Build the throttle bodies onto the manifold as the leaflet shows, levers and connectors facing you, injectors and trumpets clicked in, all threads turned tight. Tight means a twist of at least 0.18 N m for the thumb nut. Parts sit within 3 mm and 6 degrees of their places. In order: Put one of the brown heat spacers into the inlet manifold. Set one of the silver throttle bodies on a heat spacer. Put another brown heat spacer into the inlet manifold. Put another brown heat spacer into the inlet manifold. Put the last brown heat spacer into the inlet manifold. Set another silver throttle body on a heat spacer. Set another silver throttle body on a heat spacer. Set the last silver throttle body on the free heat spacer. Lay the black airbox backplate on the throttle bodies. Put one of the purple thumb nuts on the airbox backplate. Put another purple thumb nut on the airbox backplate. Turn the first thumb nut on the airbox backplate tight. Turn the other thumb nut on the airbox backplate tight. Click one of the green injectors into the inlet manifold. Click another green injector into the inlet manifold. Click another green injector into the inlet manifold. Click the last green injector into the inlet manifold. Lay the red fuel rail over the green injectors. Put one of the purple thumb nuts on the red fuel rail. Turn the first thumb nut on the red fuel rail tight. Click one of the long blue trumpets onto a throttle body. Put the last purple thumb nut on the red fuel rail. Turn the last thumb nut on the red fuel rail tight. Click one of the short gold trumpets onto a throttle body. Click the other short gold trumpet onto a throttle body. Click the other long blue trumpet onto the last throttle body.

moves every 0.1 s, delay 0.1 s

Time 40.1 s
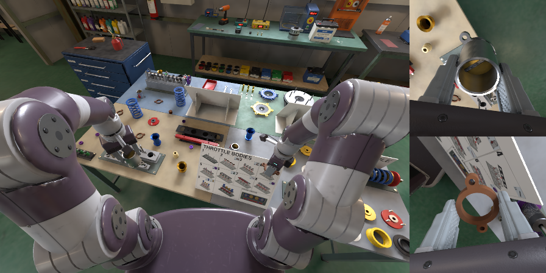C552 R569663326500600500563500577052e558547290 L427635326500600500416500445050e447540270 E500552

B524547514
B526553515
B529557516
B531560518
B531562519
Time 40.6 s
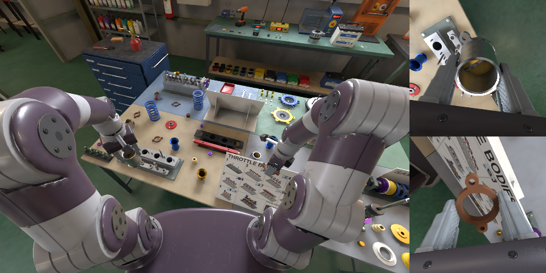C552 R570663326500600500563500577052e556547292 L427635326500600500416500445050e445540271 E500552

B532565519
B533566519
B533566519
B533565519
B532564519
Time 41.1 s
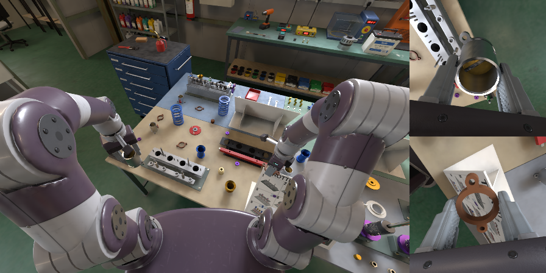C552 R570663326500600500563500577052e561547289 L427635325500600500416500445050e449540269 E500552

B531562518
B530560517
B529557516
B527553516
B524547514
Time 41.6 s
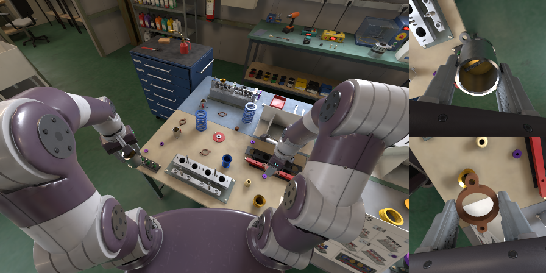C552 R570663326500600500563500577052e558547291 L428636325500600500416500445050e447540270 E500552

B521542512
B518536510
B516530509
B512523507
B508517505
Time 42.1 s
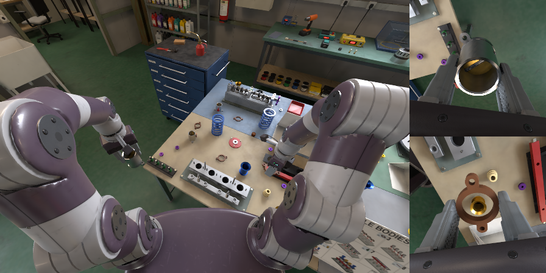C552 R570663326500600500563500577052e558547291 L428636325500600500416500445050e447540270 E500552

B505509503
hold
hold
hold
hold
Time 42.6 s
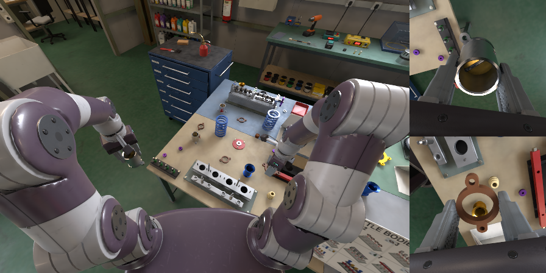C552 R570663326500600500563500577052e557547291 L427635325500600500416500445050e446540271 E500552

hold
hold
hold
hold
hold
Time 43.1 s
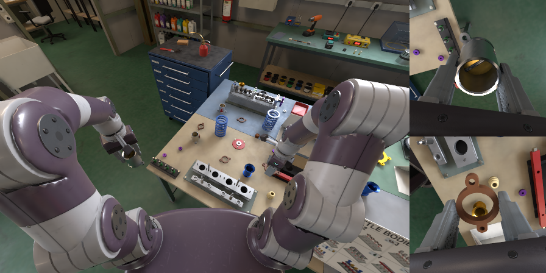C552 R570663326500600500563500577052e557547291 L427635325500600500416500445050e446540271 E500552

R500503499e500503500 L500502499e500503500
R500509499e500510500 L500509499e500510500
R500517499e500518500 L500517499e500518500
R500523499e501523502 L500523499e500522501
R500527499e501525504 L500526499e499523502
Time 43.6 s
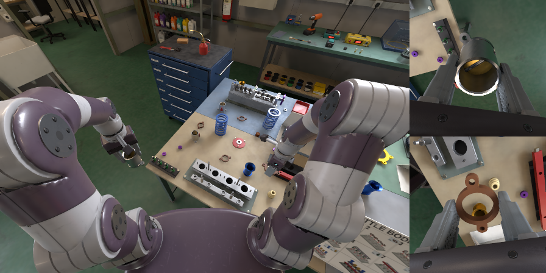C552 R570663326500600500563500577052e557546292 L427636326500600500416500445050e446539271 E500552

R500525499e501524503 L500524499e499522501
R500522499e500522501 L500521499e500522500
R500520499e500521499 L500519499e500521499
R500520499e499521499 L500519498e500521499
R500519499e499520499 L500519498e500521499
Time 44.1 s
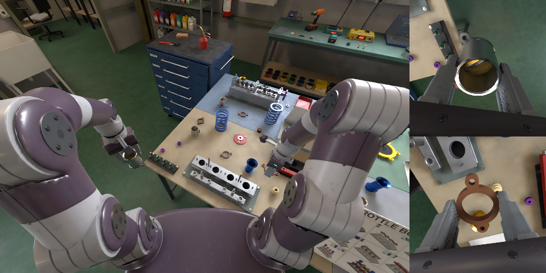C552 R570665326500600500563500577052e557547293 L427637326500600500416500445050e445539272 E500552

R500515499e499518496 L500516499e501521497
R500509499e498513495 L500508500e501515496
hold
R500499499
hold
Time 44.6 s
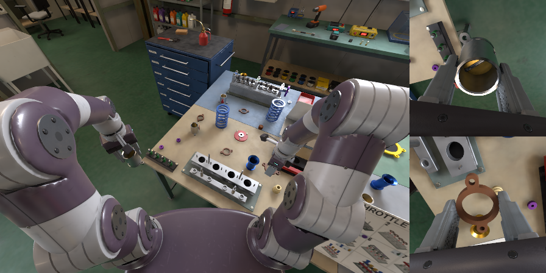C552 R570662326500600500563500577052e557547291 L427635326500600500416500445050e446540271 E500552

hold
R498500500
R491501503500499500500
R481502506500498500500
R465504512500497500500
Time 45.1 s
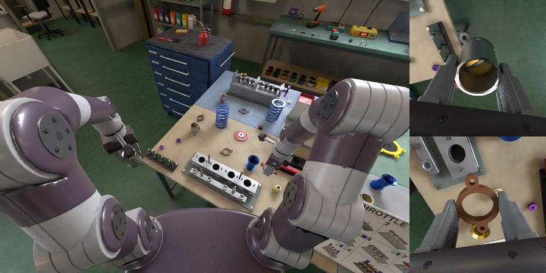C552 R567663327500600500563500578052e556547292 L427635326500600500416500445050e446540271 E500552

R452505518500496500500
R445506521500495501500
R443507521501495502500
R442507522501495502500
R442506522501495501500
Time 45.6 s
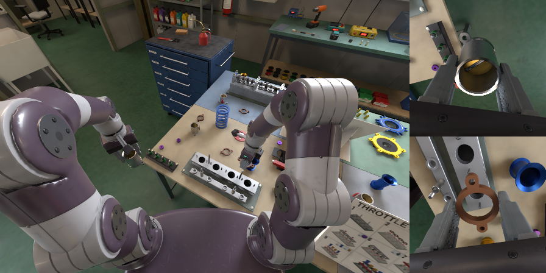C552 R538667338501600499556500583052e541551301 L427635326500600500416500445050e446540271 E500552

R445506521501495501500
R451506518501495502500 L500499498
R464504513
R477502508500498501500
R489500503
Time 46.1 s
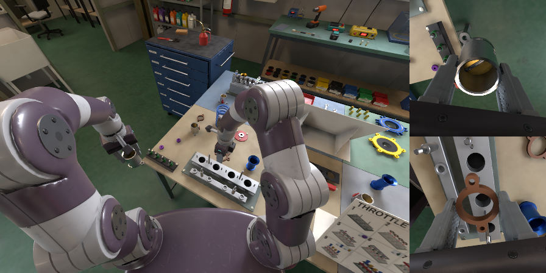C552 R517669346501600500550500586052e530557306 L427636325500600500416500445050e446540270 E500552

hold
R501499500501500501500
hold
hold
R500506499
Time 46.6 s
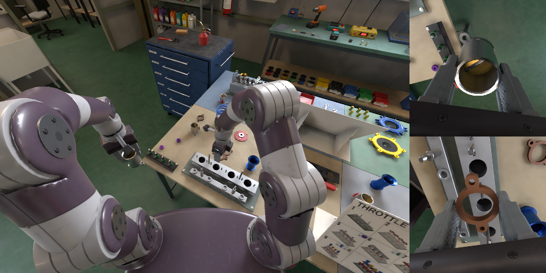C552 R515670347500600500550500587052e529557307 L427635325500600500416500445050e446540271 E500552

R500514500
R500525501
R500534502
R500538501
R499535501501501500500
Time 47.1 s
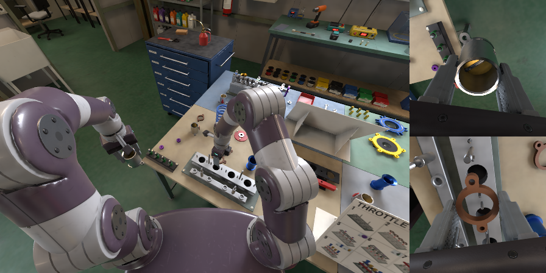C552 R515682348500600499550501587052e527564313 L427635325500600500416500445050e446540271 E500552

R499526500
R500516500
R501506500
R501501499
hold
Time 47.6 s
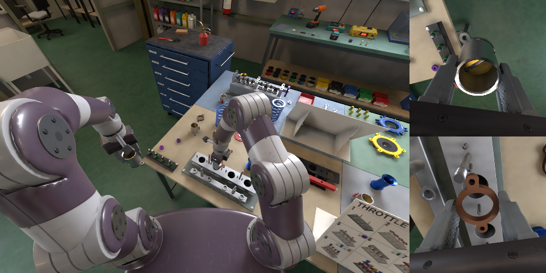C552 R515692349500600500550500586052e525573319 L427635325500600500416500445050e446540271 E500552

hold
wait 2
R497504501500500501500
R494509501
R495510501
R499509500
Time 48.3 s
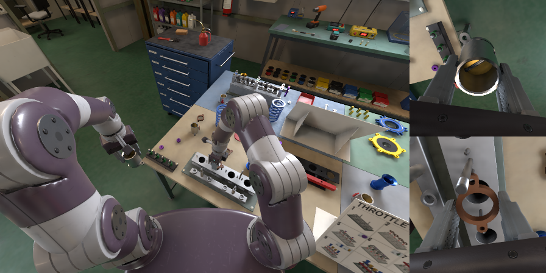C552 R513695349500600500550501586052e524575320 L427635325500600500416500445050e446540271 E500552

R501509499
R501511498
R501513499
R500513500
R500508500
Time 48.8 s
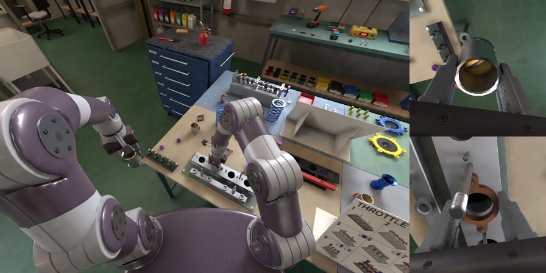C552 R513702349499600500550501586052e522581323 L427635325500600500416500445050e446540270 E500552

R501502499
R501500499
hold
R501500499500500500514
hold
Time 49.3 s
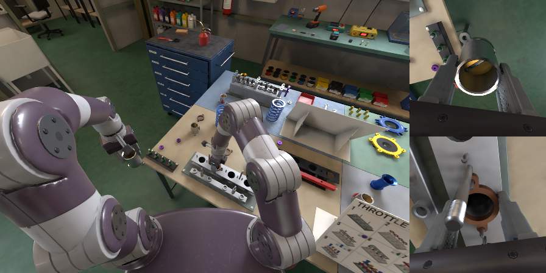C552 R513702349499600500550500586054e522581323 L427636325500600500416500445050e446540271 E500552

hold
hold
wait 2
R500488499
R500475499
R500458500
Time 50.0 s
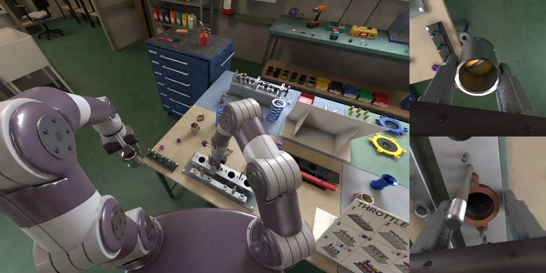C552 R513701349499600500550500586066e522580322 L427635325500600500416500445050e446540270 E500552

R502447499500499501500
R510447496500495500500
R520456491499490500500
R534470485499483500500
R546482480499477500500
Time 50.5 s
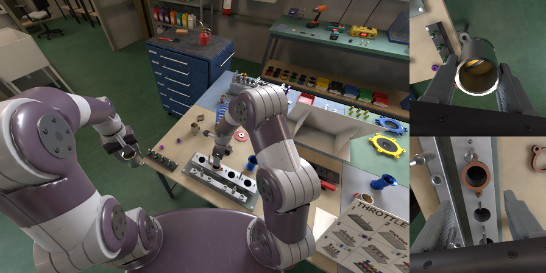C552 R517677348499600501544500590066e529562311 L427635325500600500416500445050e446540271 E500552

R554490476500473499500
R558492474500470499500
R559493474500470499500
R559494473500470499500
R557494474499471499500
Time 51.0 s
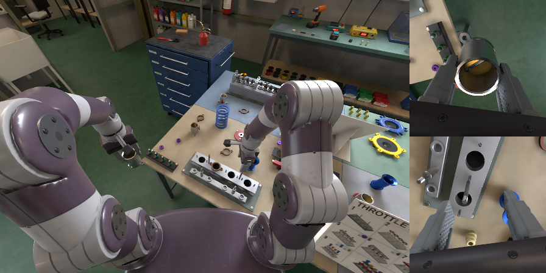C552 R544671336499600501497499600066e545553302 L427635325500600500416500445050e446540271 E500552

R552494476499473499500
R539496482499479498500
R525498488500487498500
R512499494500494499500
R504499497499498499500
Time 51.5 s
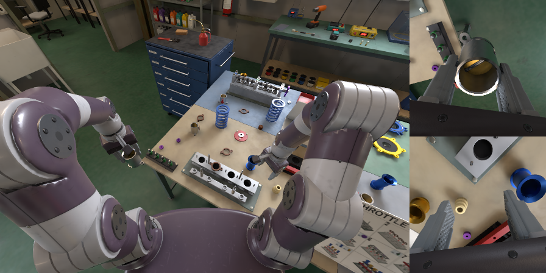C552 R567669326499600501456499590066e557550295 L427635325500600500416500445050e446540271 E500552

hold
hold
hold
hold
hold
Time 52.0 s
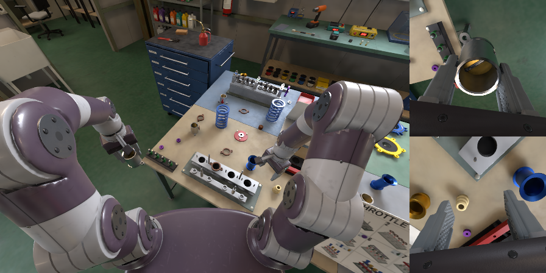C552 R568668326500600500455500590066e557550295 L427635325500600500416500445050e446540271 E500552

R499500498
hold
R500499499
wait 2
B503501503
B510505513
